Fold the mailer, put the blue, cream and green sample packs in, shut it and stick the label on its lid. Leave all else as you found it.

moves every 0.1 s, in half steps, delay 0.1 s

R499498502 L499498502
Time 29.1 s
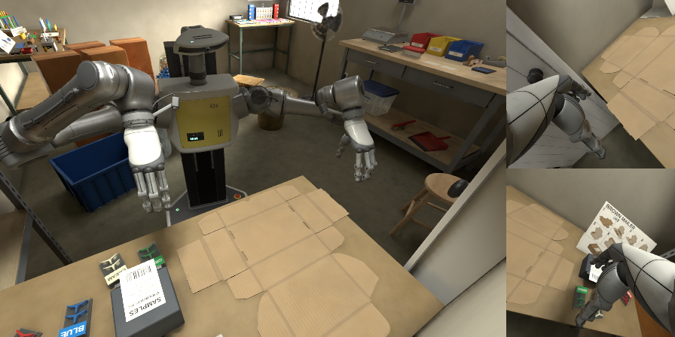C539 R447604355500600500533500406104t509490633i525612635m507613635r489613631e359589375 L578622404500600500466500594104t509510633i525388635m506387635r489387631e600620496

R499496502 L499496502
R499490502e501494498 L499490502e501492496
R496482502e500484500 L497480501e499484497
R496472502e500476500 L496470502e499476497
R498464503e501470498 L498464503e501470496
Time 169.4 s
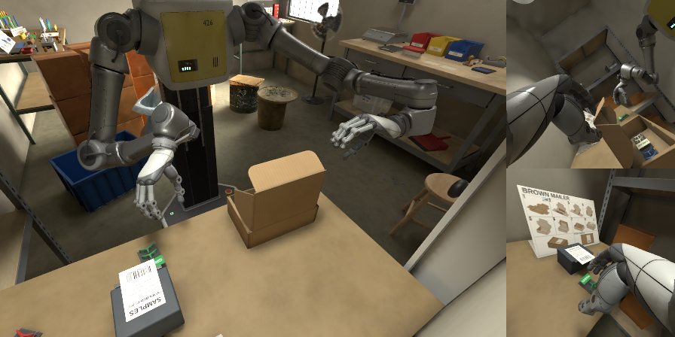C539 R445624356529589466443487419066t512510634i525592636m507592635r489592631e373627418 L560593386431567472562574525055t513485634i525413635m506414635r488412631e578575482

R449518462508534488500e505506510
R453520467505532489500e505506510
R458518470504528491500
R470514480503520495500
R485506490501510498500
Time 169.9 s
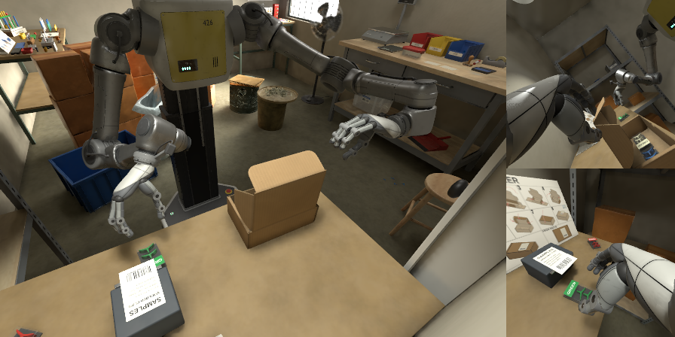C539 R433629346529588463421500438066t512510634i525592636m507592635r489592631e374629421 L560593386431567472562574525055t513485634i525413635m506414635r488412631e577575482

R494502498500504500500
hold
R499498502
hold
hold
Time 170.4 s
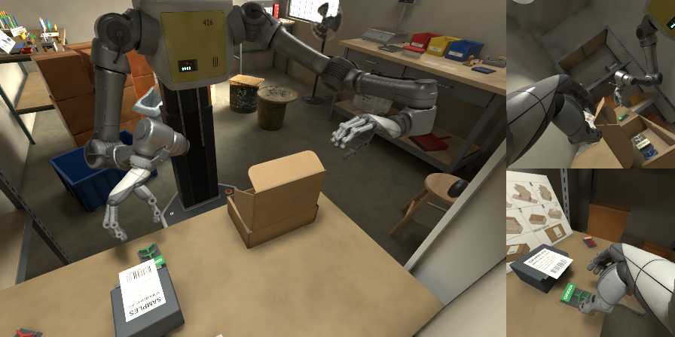C539 R432629345528589463420500440066t512510634i525592636m507592635r489592631e374629421 L560593386431567472562574525055t513485634i525413635m506414635r488412631e577575482

Re522512517
Re547524538
Re559526546
Re561522545
Re557518540
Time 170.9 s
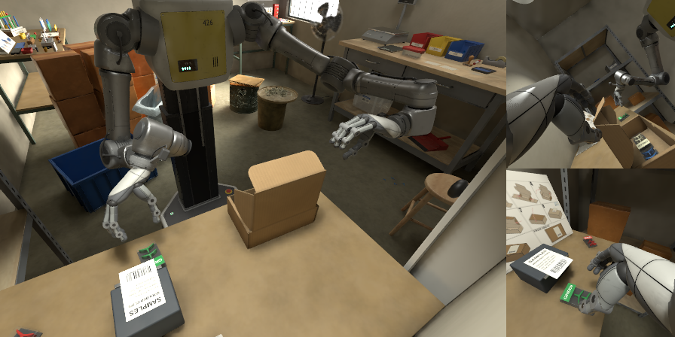C539 R432629345528589463420500440066t512510634i525592636m507592635r489593631e386634430 L560593386431567472562574525055t513485634i525413635m506414635r488412631e577575482

hold
hold
hold
R505530484511504509500
R516560468524504518500
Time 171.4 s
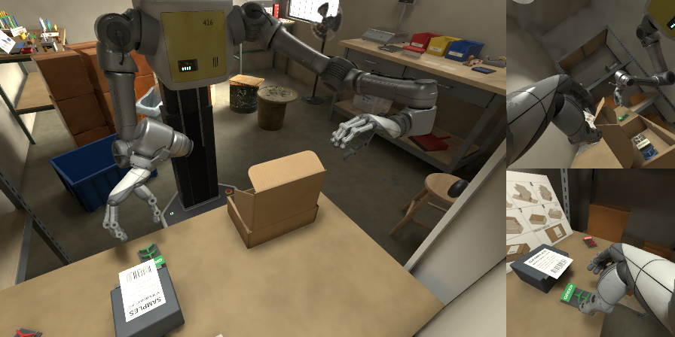C539 R432632344525591465419500441066t512510634i525592636m507592635r489593631e391635431 L560593387431567472562574525055t513485634i525413635m506414635r488412631e577575482

R523570465527502520500
R520568470524502518500
R511560483515500510500
R502548497507500504500
R498528503502500501500
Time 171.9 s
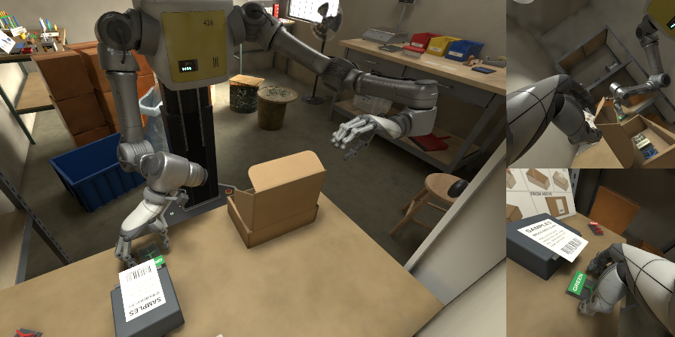C539 R436650338512598483418500442066t512510634i525592636m507592635r489593631e398633425 L560593386431567472562574525055t513485634i525413635m506414635r488412631e578575482

hold
hold
Rt500501500i499499500m500498500r500498500
R497498501t501504500i499496500m500495500r500495500
hold
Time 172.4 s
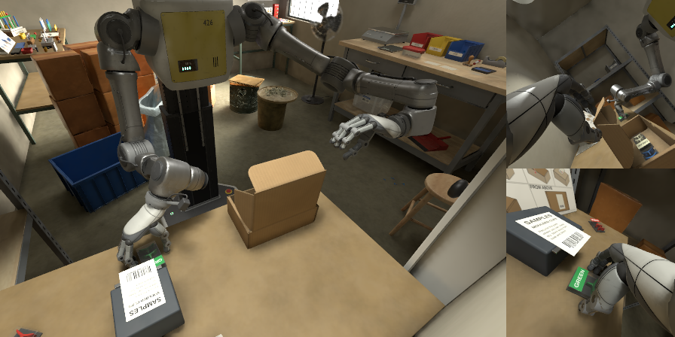C539 R436652338512598483418500442063t512511634i525591636m507590635r489591632e398633426 L561593386431567472562574525055t513485634i525413635m506414635r488412631e577575482

Rt501504500i500496500m500495500r500495500
Rt501504500i500496500m500495500r500495500
Rt501504500i500495500m500495500r500495500
Rt501504500i500495500m500495500r500495500
Rt501504500i500495500m500495500r500495500
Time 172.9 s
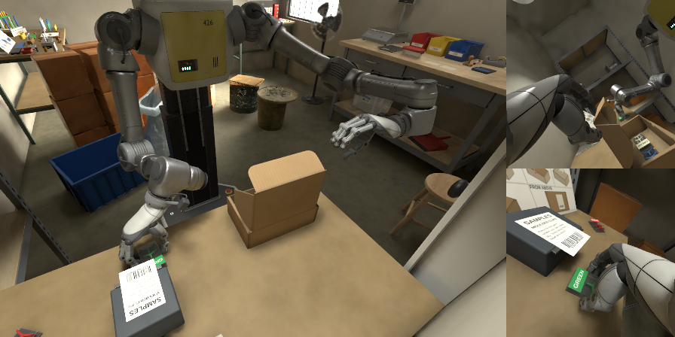C539 R436651338512598483418500442050t513516634i524583636m507583635r489583632e398633426 L561593386431567472562574525055t513485634i525413635m506414635r488412631e578575482

Rt500499500i500494500m499500500r500495500
Ri500494500m500501500r499500500
Rt500506499i500498499m500499499r500499500
Rt501514498i500497499m500496499r500499499
Rt502519497i500494498m500495499r500497499
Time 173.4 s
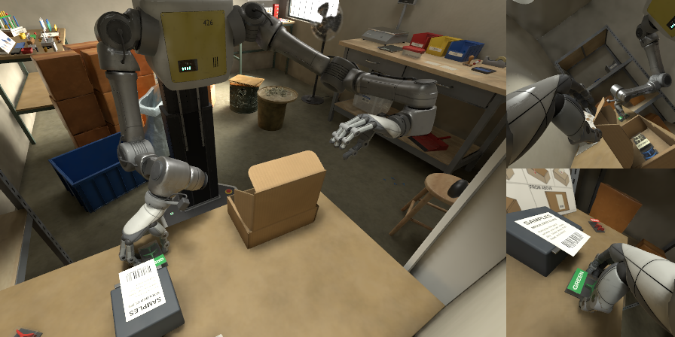C539 R436651338512598483418500442049t513516634i525581635m506581635r489581632e398633426 L560593386431567472562574525055t513485634i525413635m506414635r488412631e578575482

Rt501516498
Rt501515498i499492498m500495499r500498500
Rt501515498i499492499
Rt501515498
R499492502498500499500t501515498r500497499
R497458505497500498500t501515498e499496487
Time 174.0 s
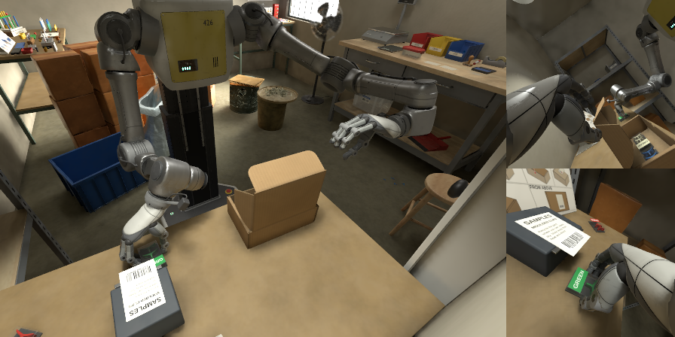C539 R436651338512598483418500442047t513517634i525580635m506581635r489581632e398633426 L560593386431567472562574525055t513485634i525413635m506414635r488412631e578575482

R493420510492500495500t501515498e499494483
R492402519481498490500t501515498r500498500e492498497
R492402531473494487500t501515498e482504512
R504422541475484491500t501515498e476506518
R521448545482472498500t501515498
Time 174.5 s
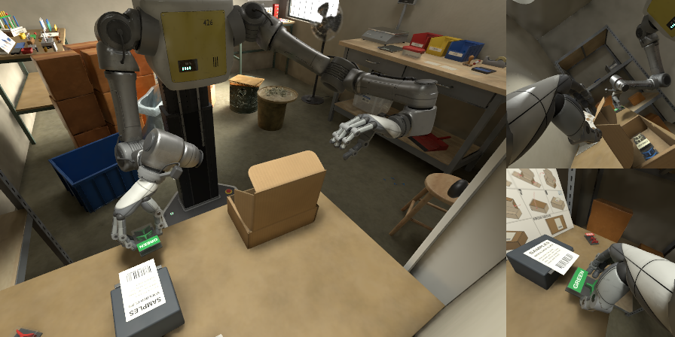C539 R435629343521592468421497439047t513517634i525580635m506581635r489581631e394634427 L560593386431567472562574525055t513485634i525413635m506414635r488412631e578575482

R533472541489466502500t501515498
R539490540494462506500t501515498
R540496541496462507500t501515498
R539498540497462505500t501515498e475500502
R540498538498462506500t501515498e475498498
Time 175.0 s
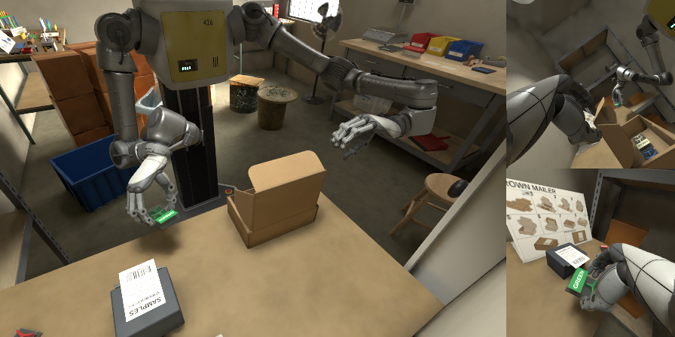C539 R446624354528591468445488417047t513517634i525580635m506581635r489581631e387635431 L560593386431567472562574525055t513485634i525413635m506414635r488412631e577575482

R541500539497462508500t501515498e481498497
R541500539497462508500t501515498e482496495
R540498538498462506500t501515498e481496492
R540498538498462506500t501515498e485494490
R543500540497462508500t501515498e490496486
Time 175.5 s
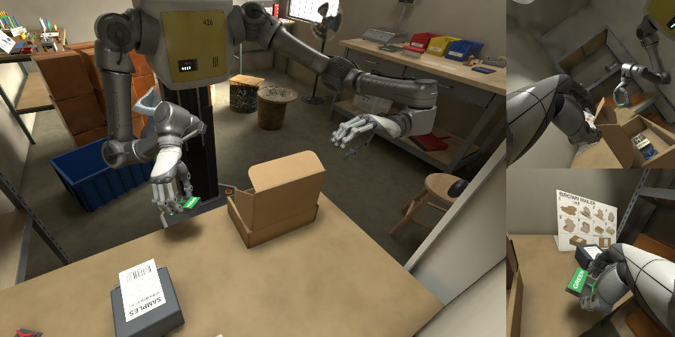C539 R458624364530592476478482404047t513517634i525580635m506581635r489581631e382634430 L561593386431567472562574525055t513485634i525413635m506414635r488412631e577575482

R547498541496462507500t501515498e497494483
R555498541497462505500t501515498e504494479
R565498543498462506500t501515498e519492474
R579498544498464506500t501515498e536492474
R590498545498468506500t501515498e555494474
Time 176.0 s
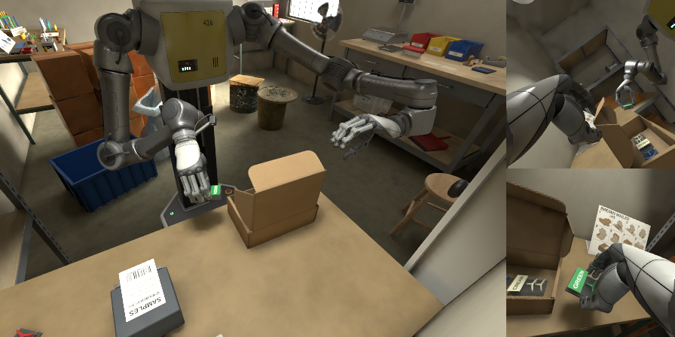C539 R474624376530594484514479403047t513517634i525580635m506581635r489581631e385632424 L560593386431567472562574525055t513485634i525413635m506414635r488412631e577575482

R599500543498472506500t501515498e569494476
R602498541498476503500t501515498e578492479
R602498538499478502500t501515498e579488482
R602502531501480503500t501515498e572476463
R596510515502484504500t501515498e562466450
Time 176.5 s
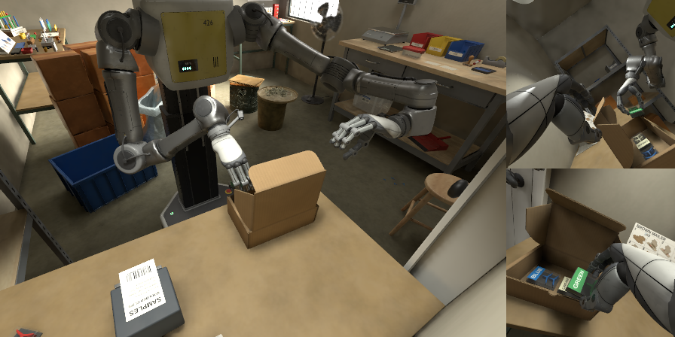C539 R502625387528595489538479410047t513517634i525580635m506581635r489581631e405629417 L561593386431567472562574525055t513485634i525413635m506414635r488412631e578575482

R571526482505490503500t501515498e542472458
R548544455509494504500t501515498e525482473
R527560455516498505500t501515498e514490485
R513570470522500507500t501515498e509494494
R504562483519502508500t501515498e505496496
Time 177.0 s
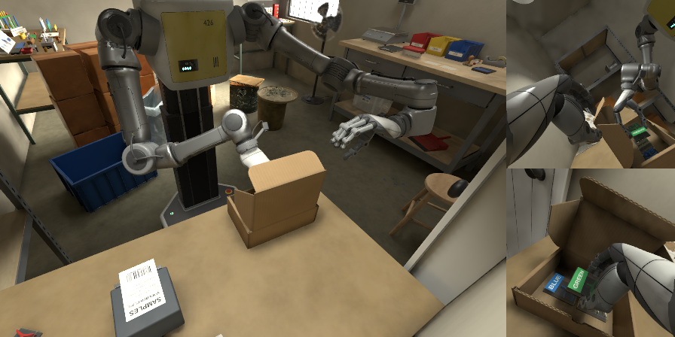C539 R517637380522597500545490411047t513517634i525580635m506581635r489581631e412624411 L561593386431567472562574525055t513485634i525413635m506414635r488412631e578575482

R501548491513502506500t501515498e502492487
R499526494508500503500t501515498e499492487
R497506498503500499500t501515498e499496494
Rt501515498
Rt501515498
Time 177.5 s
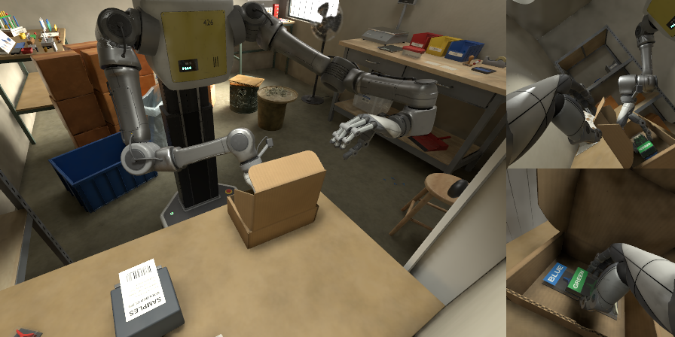C539 R518646379519598509545500411047t513517634i525580635m506581635r489581631e412623409 L561593386431567472562574525055t513485634i525413635m506414635r488412631e578575482

Rt501515498
Rt501515498
Rt501515498
R496498499t501515498
Rt501515498m500495499
R497498501t501515498
Rt501515498
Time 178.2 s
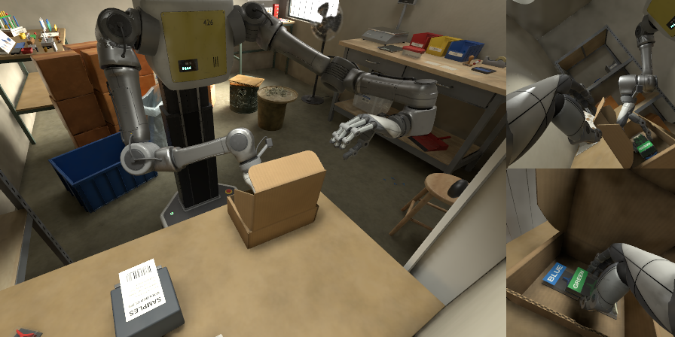C539 R517646379519598509545499411047t513517634i525580635m507581635r489581631e412623409 L561593386431567472562574525055t513485634i525413635m506414635r488412631e578575482

Rt501515498
Rt501515498e510506514
Rt501515498e519520544
Rt501515498e529528565
Rt501515498e534526572
Rt500515498e536518569
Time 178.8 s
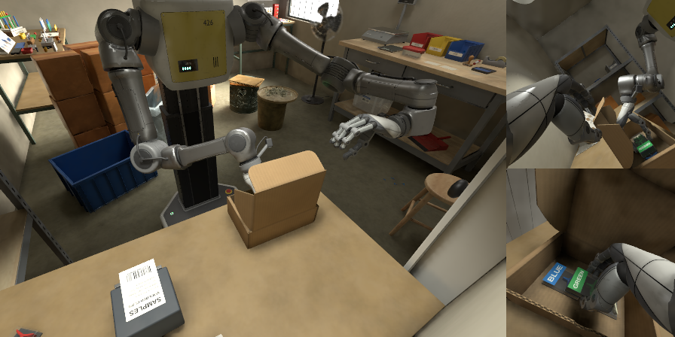C539 R517646379519598509545500411047t513517634i525580635m507581635r489581631e417629422 L561593386431567472562574525055t513485634i525413635m506414635r488412631e578575482

Rt500515498e526510544
Rt500515498
Rt500515498
Rt500515498
Rt500515498
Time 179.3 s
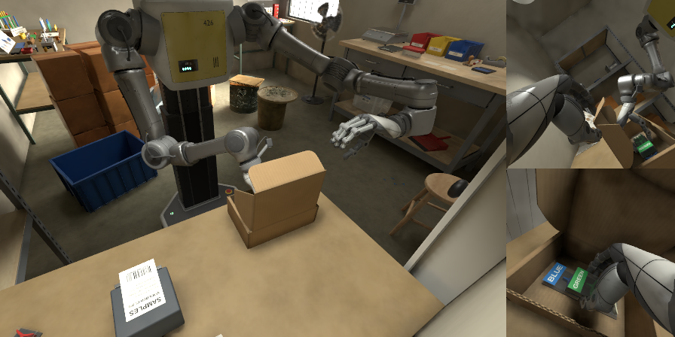C539 R517646379519598509545499411047t513517634i525580635m507581635r489581631e420630427 L561593386431567472562574525055t513485634i525413635m506414635r488412631e578575482

Rt500512499i500494499m500496499
Rt500504500i500498500m500499500r500499500
Rt500499500i500501500m500501500r500501500
hold
Ri500501500m500501500r500501500
Rt500499500i500501500m500501500r500502500
Rt500497500i500503500m500503500r500503500
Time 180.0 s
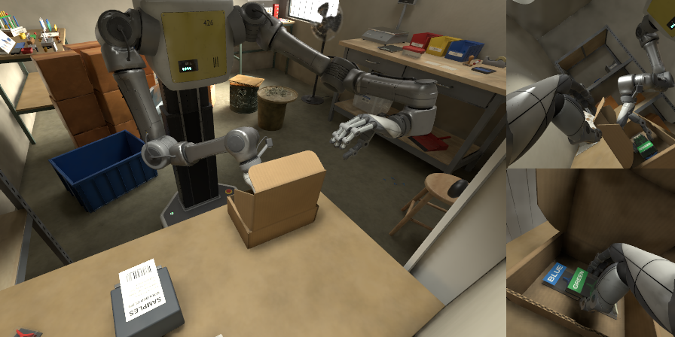C539 R517646379519598509545499411051t513515634i525582635m507582635r489582632e420630427 L561593386431567472562574525055t513485634i525413635m506414635r488412631e578575482

Rt499494500i500508500m500507500r500508500
Rt499495500i500508500m500508500r500508500
Rt500498500
hold
hold
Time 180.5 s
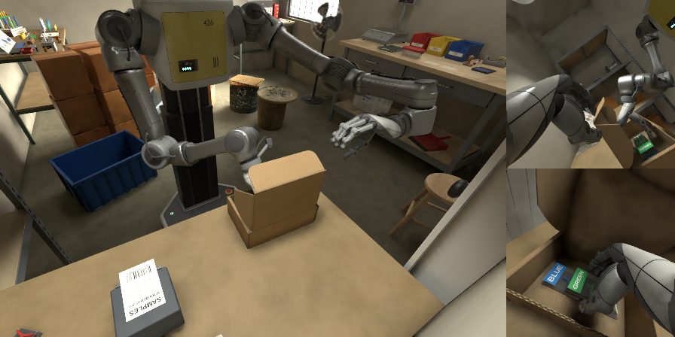C539 R517646379519598509545499411064t512510634i525590635m507591635r488591631e420630427 L561593386431567472562574525055t513485634i525413635m506414635r488412631e578575482

R497492501498500499500
R496460507492500495500e487490465
R493426514484500492500e472480434
R482414531481500490500e463476425
R469420547479498489500e461484446
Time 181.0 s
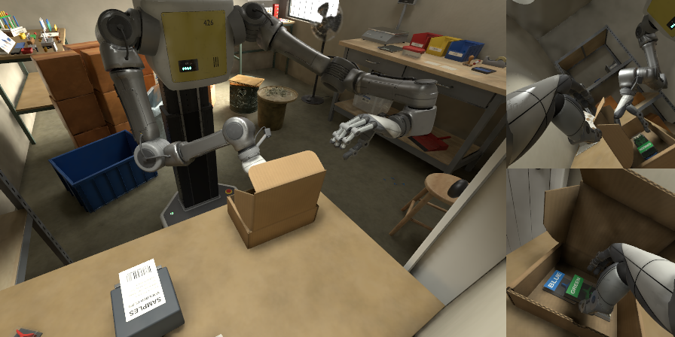C539 R516633382524597498544487411064t512510634i525591635m507591635r488592631e414627417 L561593386431567472562574525055t513485634i525413635m506414635r488412631e578575482

R457434548482488491500e455494470
R447448537490478493500t501503500i500498500m500498500r500498500e447498479
R444462513493470496500t500502500i500499500m500499500r500496500e430494471
R446474491493466496500t500506500i500497500m500499500e419484459
R449478479493464496500t500502500i500499500m500499500r500499500
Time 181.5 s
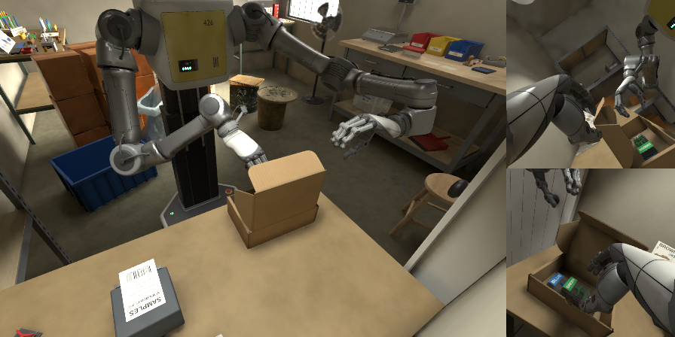C539 R504620388532595492560474425060t512513634i525589635m507590635r489588631e397625409 L561593387431567472562574525055t513485634i525413635m506414635r488412631e577575482

R452480475493464496500r500499500
R452478478492464495500t500506500i500496500m500497500
R451478480492464495500t500501500i500499500m500499500
R450478477493464496500t500502500i500498500
R452478475493462496500t500497500i500501500m500499500
